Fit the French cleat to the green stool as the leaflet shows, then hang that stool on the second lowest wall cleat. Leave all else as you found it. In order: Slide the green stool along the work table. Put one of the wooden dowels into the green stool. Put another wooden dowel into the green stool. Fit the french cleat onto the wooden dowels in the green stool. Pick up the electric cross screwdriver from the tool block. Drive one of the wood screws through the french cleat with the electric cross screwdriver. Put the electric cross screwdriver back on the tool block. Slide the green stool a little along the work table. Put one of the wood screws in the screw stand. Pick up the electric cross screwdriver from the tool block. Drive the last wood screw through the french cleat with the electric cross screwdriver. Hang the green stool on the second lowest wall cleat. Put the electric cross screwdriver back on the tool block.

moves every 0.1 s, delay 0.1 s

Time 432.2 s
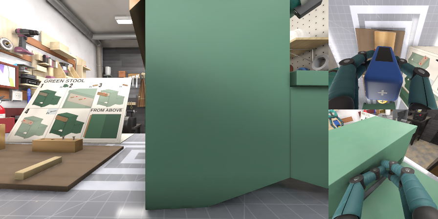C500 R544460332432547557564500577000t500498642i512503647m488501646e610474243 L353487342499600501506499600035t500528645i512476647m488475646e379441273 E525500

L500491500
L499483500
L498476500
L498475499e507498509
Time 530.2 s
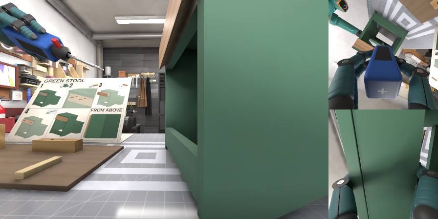C500 R544463327400499507500600500094t500442649i512548645m488558649e598490253 L432465333590544496484543589035t500525645i512473646m488473646e367485276 E525500

L482500539508502516500
L482499536508502516500
L480498532508502516500
L477496527508501516500
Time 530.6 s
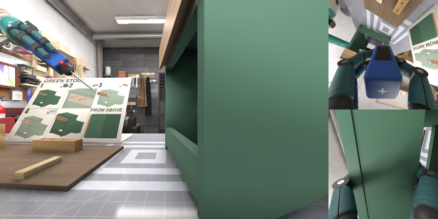C500 R544463327400500507500600500094t500442649i512548645m488558649e598490253 L424465348577564499479527594035t500525645i512473646m488473646e374459281 E525500

L474495523508500517500
L473494520508500517500
L472493516508501517500
L471492511507501516500
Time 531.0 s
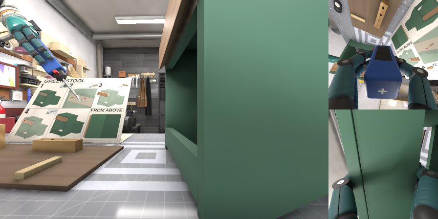C500 R544463327400500507500600500094t500442649i512548645m488558649e598490253 L412463357558581506476510597035t500525645i512473646m488473646e388439283 E525500

L468491507507501516500
L465491502506502517500
L461490497505502517500
L458489493505502517500
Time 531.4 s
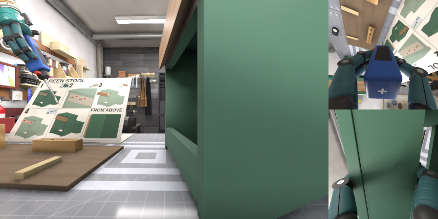C500 R544463327400499507500600500094t500442649i512548645m488558649e598490253 L399460359539591513478496597035t500525645i512473646m488473646e393436285 E525500

L456489488504503516500
L454490484503504514500
L454493481502504512500
L454496479500505511500
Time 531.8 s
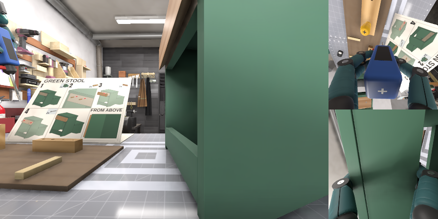C500 R544463327400499507500600500094t500442649i512548645m488558649e598490253 L376455352517597517485485598035t500525645i512473646m488473646e392433281 E525500

L455502478499507509500
L458508479497508507500
L469516485497509504500
L483522492497508502500
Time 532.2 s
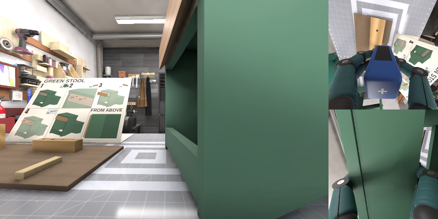C500 R544463327400499507500600500094t500442649i512548645m488558649e598490253 L360457344508599514497487599035t500525645i512473646m488473646e389435280 E525500

L491521496497507501500
L494514497498505501500
L497508498499503500500
L498505498
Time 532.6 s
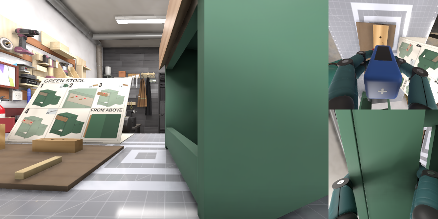C500 R544463327400499507500600500094t500442649i512548645m488558649e598490253 L356465342508599509506490599035t500525645i512473646m488473646e384439278 E525500

hold
hold
hold
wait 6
L498501500
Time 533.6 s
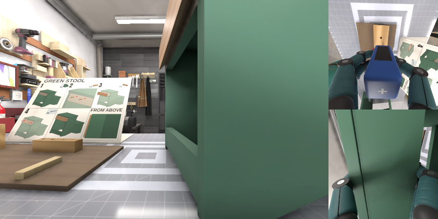C500 R544463327400499507500600500094t500442649i512548645m488558649e598490253 L355466342508599509507490599035t500525645i512473646m488473646e382440277 E525500

hold
hold
hold
L497503500496499504500
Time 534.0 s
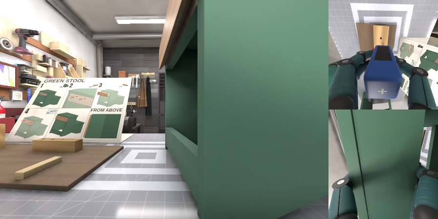C500 R544463327400499507500600500094t500442649i512548645m488558649e598490253 L355466342508599509507490599035t500525645i512473646m488473646e382440277 E525500

L495506501494498508500
L496507501495499506500
L498506500
L499505500
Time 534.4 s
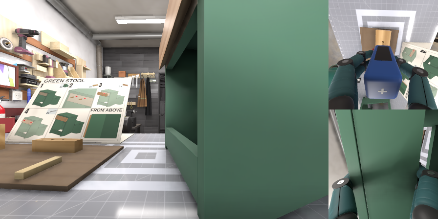C500 R544463327400499507500600500094t500442649i512548645m488558649e598490253 L353469342500600502506498600035t500525645i512473646m488473646e384440280 E525500

L499505501500500499500
L499505501
L499504501
L499504500499500499500
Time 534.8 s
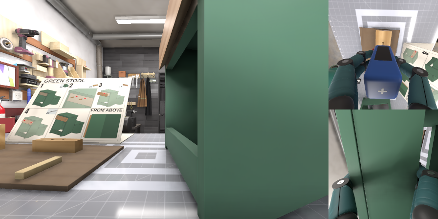C500 R544463327400499507500600500094t500442649i512548645m488558649e598490253 L353471343501600502506498600035t500525645i512473646m488473646e384441279 E525500

L499506500
L499508501
L499509501499500500500
L498511501499500499500
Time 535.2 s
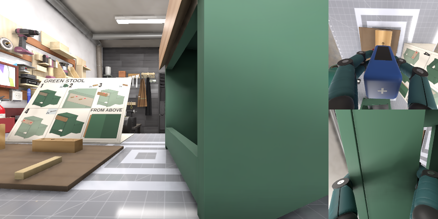C500 R544463327400499507500600500094t500442649i512548645m488558649e598490253 L353475343502600501506499600035t500525645i512473646m488473646e383442280 E525500

L499511501499500499500
L500512500
L500512500
L500513500
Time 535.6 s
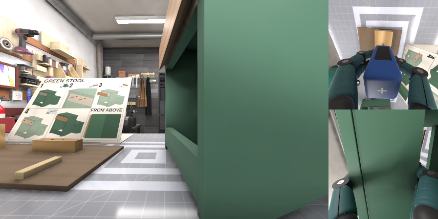C500 R544463327400499507500600500094t500442649i512548645m488558649e598490253 L353479344503600500506500600035t500525645i512473646m488473646e381444279 E525500

L500513500t500465483i500532487
L501510500
L500507500
L500504499
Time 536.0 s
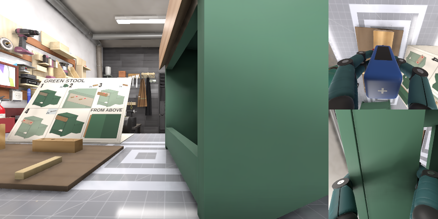C500 R544463327400499507500600500094t500442649i512548645m488558649e598490253 L353485344503600500505500600035t500525645i512473646m488473646e379444277 E525500

hold
hold
L499499500
hold
hold
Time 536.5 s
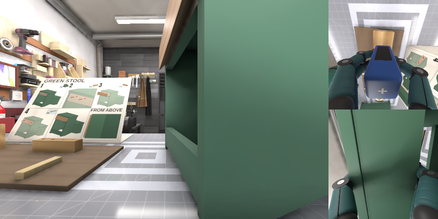C500 R544463327400499507500600500094t500442649i512548645m488558649e598490253 L353486343503600500505500600035t500525645i512473646m488473646e379444277 E525500

L500500500t500472488i500525491m500523492
Lt500490497i500509498m500508498
Lt500501500i500499500m500499500
Lt500502500i500498500m500498500
Lt500503500i500497500m500497500
Lt500503500i500496500m500496500
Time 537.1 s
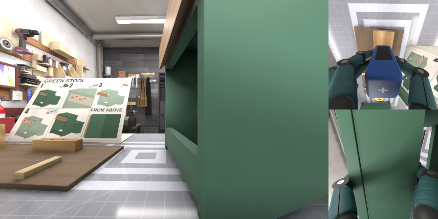C500 R544463327400499507500600500094t500442649i512548645m488558649e598490253 L353486344503600500505500600041t500528645i512471647m488471646e379444277 E525500

Lt500510500i500491500m500491500
L499501500i500493500m500493500
hold
hold
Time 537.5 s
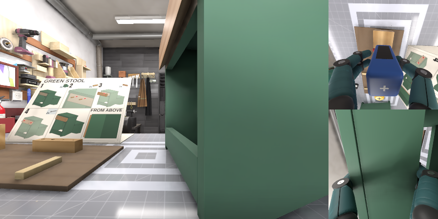C500 R544463327400499507500600500094t500442649i512548645m488558649e598490253 L353486344503600500505500600057t500537645i512463647m488463646e379444277 E525500

L499498500
L499484500501500501500
L499470500503500502500
L499464499504500503500
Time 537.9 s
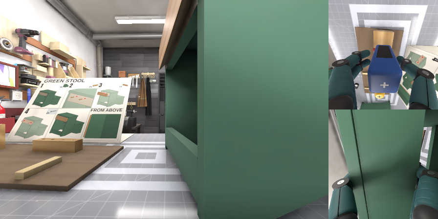C500 R544463327400500507500600500094t500442649i512548645m488558649e598490253 L353483344502600501505499600059t500538645i512463647m488463646e380443277 E525500

L498463499504500503500
L497463499503500503500
L499464499503501503500
L506461500505507503500
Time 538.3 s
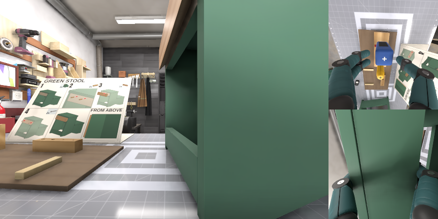C500 R544463327400499507500600500094t500442649i512548645m488558649e598490253 L352465343497600507506493600059t500538645i512463647m488463646e387437280 E525500

L513458501506513504500
L522462501506515505500
L529468501506515505500
L536471499507516505500e499479471
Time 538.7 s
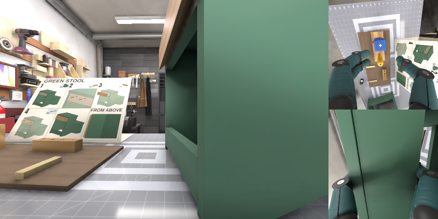C500 R544463327400499507500600500094t500442649i512548645m488558649e598490253 L360448344493598517525486596059t500538645i512463647m488463646e391429276 E525500

L542472497507516505500
L544474493507516505500
L544476490508516505500
L542480487508516505500
